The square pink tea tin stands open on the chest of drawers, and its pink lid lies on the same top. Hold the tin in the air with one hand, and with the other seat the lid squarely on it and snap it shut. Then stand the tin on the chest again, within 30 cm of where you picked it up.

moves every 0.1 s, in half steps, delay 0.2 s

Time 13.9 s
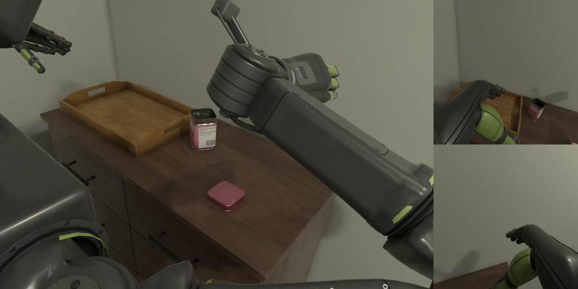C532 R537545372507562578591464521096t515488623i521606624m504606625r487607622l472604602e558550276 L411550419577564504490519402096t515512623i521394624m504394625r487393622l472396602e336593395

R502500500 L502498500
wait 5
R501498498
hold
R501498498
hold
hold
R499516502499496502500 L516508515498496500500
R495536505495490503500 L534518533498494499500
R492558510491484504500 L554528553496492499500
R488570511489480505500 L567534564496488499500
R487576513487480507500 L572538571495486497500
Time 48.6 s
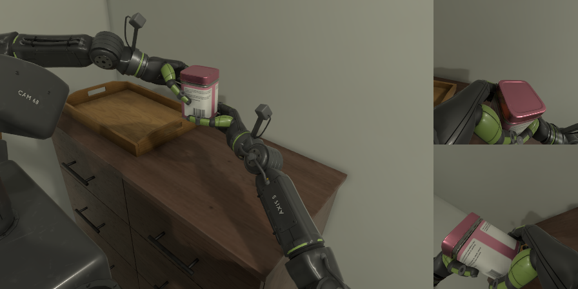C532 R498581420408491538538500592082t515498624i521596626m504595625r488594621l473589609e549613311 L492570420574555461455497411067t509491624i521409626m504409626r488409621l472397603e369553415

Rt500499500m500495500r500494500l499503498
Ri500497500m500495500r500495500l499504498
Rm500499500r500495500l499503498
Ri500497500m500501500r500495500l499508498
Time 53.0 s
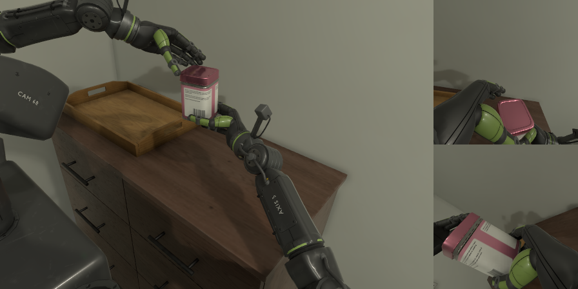C532 R497581420408492538538500592067t514506625i521588625m504588625r488553617l472558610e549614311 L488550420571564470461500408096t515513623i521394624m504393625r487393622l472396602e370545410

L521488431e519474483
L513504443e512484489
L509506459500500500500e508488492
L504502474
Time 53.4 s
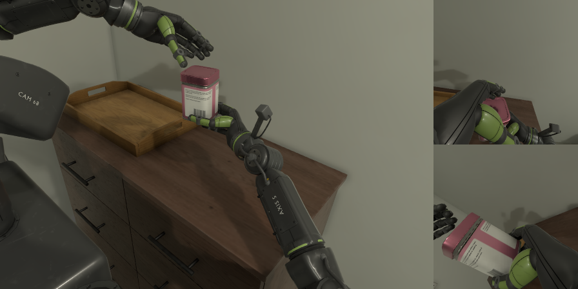C532 R498581420408491538538500592067t514506625i521588625m504588625r488553617l472558610e549614311 L493544407571564470461500408096t515513623i521394624m504393625r487393622l472396602e375537405

hold
hold
L500500498
hold
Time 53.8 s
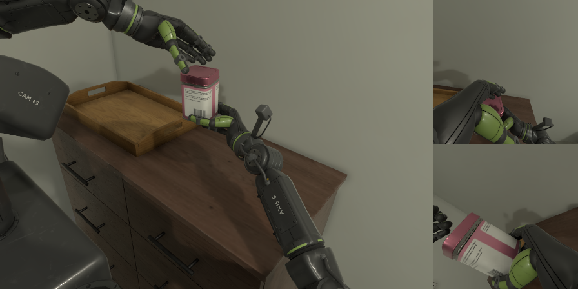C532 R498581420408491538538500592067t514506625i521588625m504588625r488553617l472558610e549614311 L494545403571564471461500408096t515513623i521394624m504393625r487393622l472396602e376535403

hold
hold
hold
hold
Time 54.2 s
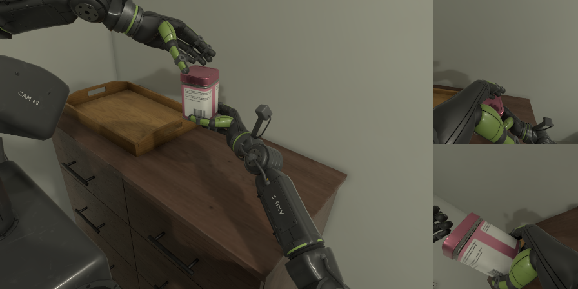C532 R498581420408491538538500592067t514506625i521588625m504588625r488553617l472558610e549614311 L494545403571564470461500408096t515513623i521394624m504393625r487393622l472396602e376535403

hold
hold
hold
L499506496
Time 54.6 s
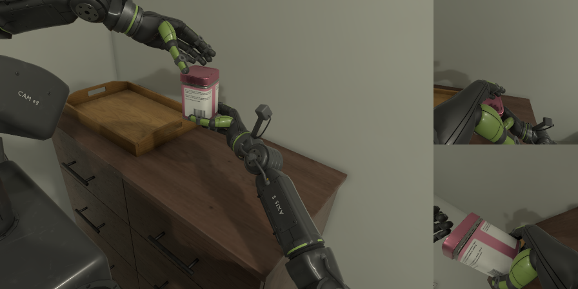C532 R498581420408491538538500592067t514506625i521588625m504588625r488553617l472558610e549614311 L494545403571564470461500408096t515513623i521394624m504393625r487393622l472396602e376535404

L499514496
L500512498
L500508498
R500492498 L500510498
